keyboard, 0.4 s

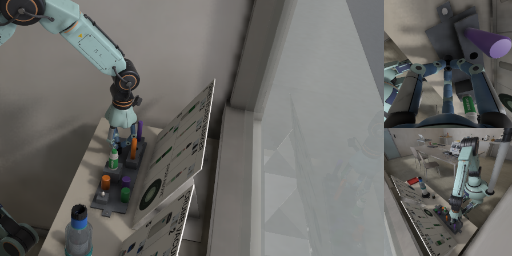R -81 990 1172, -1 100 0, 51 0 -86, 11, tips 0 -13 146, 11 6 146, -13 7 146. Camera 1036, 9 61 79, 99 -15 0

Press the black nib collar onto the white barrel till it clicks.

> r10 x11
